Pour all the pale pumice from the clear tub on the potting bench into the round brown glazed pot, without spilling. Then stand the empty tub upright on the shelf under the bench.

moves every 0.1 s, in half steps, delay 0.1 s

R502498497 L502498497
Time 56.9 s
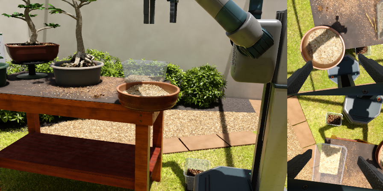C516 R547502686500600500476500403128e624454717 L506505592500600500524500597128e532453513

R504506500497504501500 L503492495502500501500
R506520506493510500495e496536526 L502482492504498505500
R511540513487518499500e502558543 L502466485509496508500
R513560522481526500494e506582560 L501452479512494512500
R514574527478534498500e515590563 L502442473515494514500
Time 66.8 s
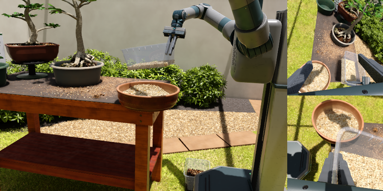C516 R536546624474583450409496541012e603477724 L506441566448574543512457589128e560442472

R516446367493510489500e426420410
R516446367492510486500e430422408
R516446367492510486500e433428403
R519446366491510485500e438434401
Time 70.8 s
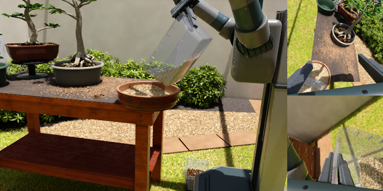C516 R550508525516561422438567540012e557463661 L505441565448574543512456589128e560442472

Re501498498
Re501498498
Re501498498
R502496504502500501500e501498498
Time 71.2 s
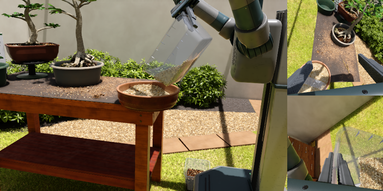C516 R550508525516561422438567540012e557463661 L505441565448574543512456589128e560442472

R497494505499500497500e495510504
R489490510496500491500e487528513
R481484516492500483500e476550523
R474480519487500478500e470568531
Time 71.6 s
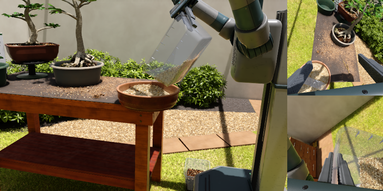C516 R549508525518559421440570539012e556465661 L506441565448574543512456589128e560442472

R469480523483502473500e465584535
R467478524480502471500e465594535
R463482526479502469500e466600533
R458482531479500469500e470602531
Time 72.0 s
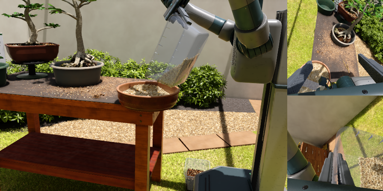C516 R543505529526546415454583531012e550480668 L505441565448574543512456589128e560442472

R451486534479500469500e474598527
R448488536481500470500e478596524
R447490538482500472500e483588520
R448492539483500473500e487582518
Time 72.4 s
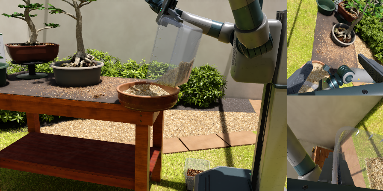C516 R536503533532533411467592522012e547492671 L505441565448574543512456589128e561442472

R452496536486500477500e491576515
R453496535486500477500e493570512
R457496532486502480500e493562507
R457496532486502480500e494558506
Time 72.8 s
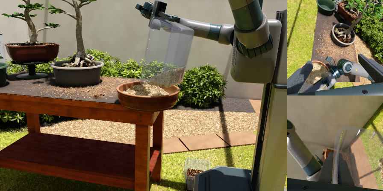C516 R527503539536522409479597515012e545504673 L505441565448574543512456589128e561442472

R459494533488500481500e497554505
R457494532488500481500e496550500
R458494531488500481500e497548498
R459494529486500480500e496546495
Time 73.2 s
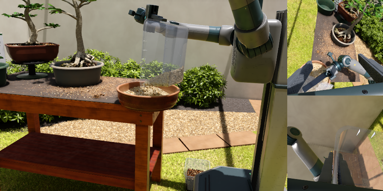C516 R519503544537511408490599507012e544514674 L506441565448574543512456589128e561442472

R461494530486500480500e498544496
R461494530486500480500e498544496
R460494532488500481500e496540491
R461496530488500481500e498536492
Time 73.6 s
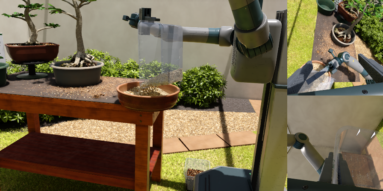C516 R512503549538500407500600500012e543520673 L505441565448574543512456589128e561442472

R461496530488500481500e497538489
R461498530488502481500e498536492
R460498532488502481500e497538489
R458498531488500481500e498534485
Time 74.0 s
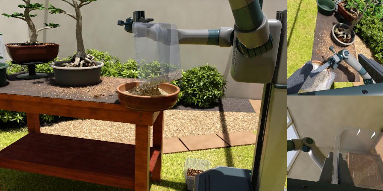C516 R506503553537493407508600495012e543524672 L506441565448574543512456589128e561442472

R457500532486500480500e495536481
R457504532486500480500e497534482
R456504534486502480500e495538481
R457506532486500480500e500534481
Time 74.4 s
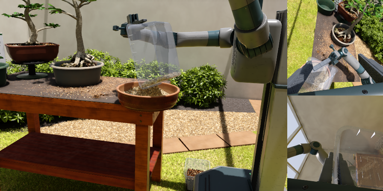C516 R499504558536483408518598489012e543529670 L506441565448574543512456589128e561442472

R463506529487500483500e496530479
R469506523489500487500e498524480
R480504518492500490500e499518486
Re499510490
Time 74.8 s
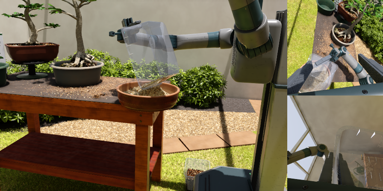C516 R493505562534474409526595483012e542533667 L506441565448574543512456589128e561442472

hold
R502496501498500496500
hold
hold
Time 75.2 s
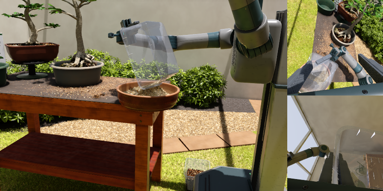C516 R491505563533472410528594481012e542535667 L506441565448574543512456589128e561442472

R503498502 L503498502
hold
hold
hold
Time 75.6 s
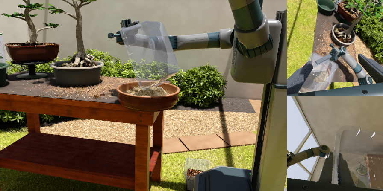C516 R491505563533472410528594481012e542535667 L506441565448574543512456589128e561442472

hold
hold
hold
hold
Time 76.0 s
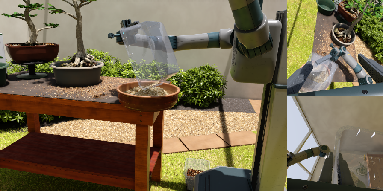C516 R491505563533472410528594481012e542535667 L506441565448574543512456589128e561442472

hold
hold
R526490507502496501500
R553486513503490507500
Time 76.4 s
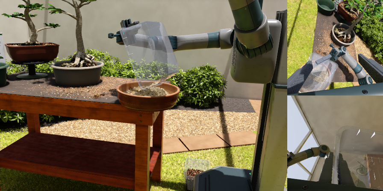C516 R491505563533472410528594481012e542535667 L505441565448574543512456589128e561442472

R586480524508482514500
R612476536511476521500e511462547
R628476543514470527500e515448552
R636478553516468531500e519444556
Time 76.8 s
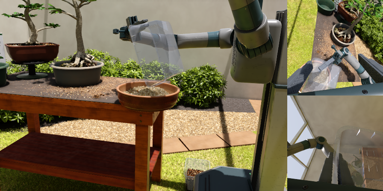C516 R504503566543479412523597488012e544532672 L506441565448574543512456589128e561442472

R635484559516468535500
R632488564515468537500
R624494569513470541500
R618500572512470542500
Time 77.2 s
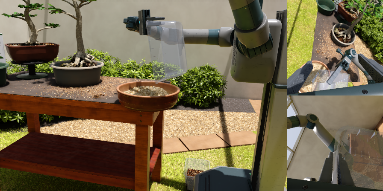C516 R527500576561498421502600499012e548522684 L506441565448574543512456589128e560442472

R608504576511472544500
R603508577509472543500
R597512578506472544500e530462547
R592520580506472544500e531466545
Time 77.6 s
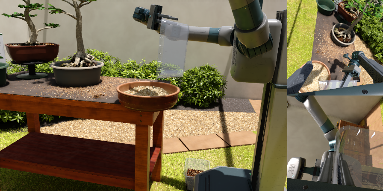C516 R541501587569516430481598503012e552517690 L506441566448574543512456589128e560442472

R586522578503474544500
R581526578501474545500
R574530578498476546500
R572534577498476546500
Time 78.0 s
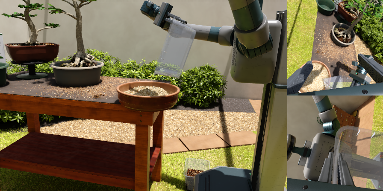C516 R554505599572534440457590500012e557513698 L506441566448574543512456589128e561442472

R568538577495476546500
R565540575493476545500
R560544574489476545500
R557548572487476544500e553518556
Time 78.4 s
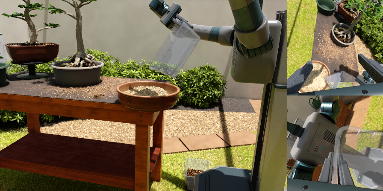C516 R565511611569550447437577491012e564513707 L506441566448574543512456589128e561442472

R554550568486476543500e555520555
R553552567486476543500e557528553
R550556564484476542500e559538553
R549560562479476541500
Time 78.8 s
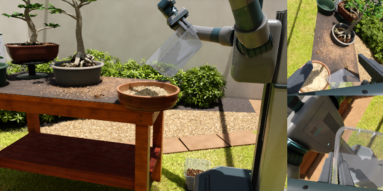C516 R573520622562561451423559476012e573516716 L506441566448574543512457589128e560442472

R547564561479476539500
R545566560477476538500
R544570558475476537500
R544572555474474535500
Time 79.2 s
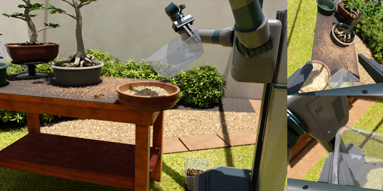C516 R580530631554568450417537460012e584524724 L506441566448574543512456589128e560442472

R540578553472472534500
R540582550472472534500e603560542
R540590550471472532500
R540596550472470530500
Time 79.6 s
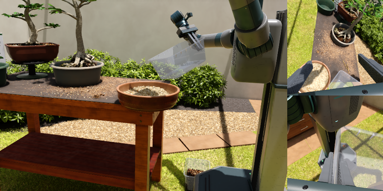C516 R587545641549569446420511441012e604537733 L506441566448574543512457589128e560442472

R541604551473468528500
R541610548473466528500
R541620548476466528500
R541626548480466525500e600530512
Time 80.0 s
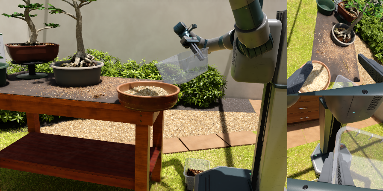C516 R593562649548567444431490428012e621546737 L506441566448574543512457589128e560442472

R540630550485466524500
R538632549490466524500
R535630547494468525500
R531624545500470523500
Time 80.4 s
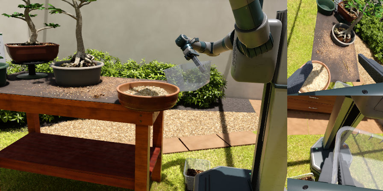C516 R598580656550569447445478419012e632549738 L506441566448574543512457589128e560442472

R527608540502476520500
R522586532504480516500
R514554520
R508528510500492507500
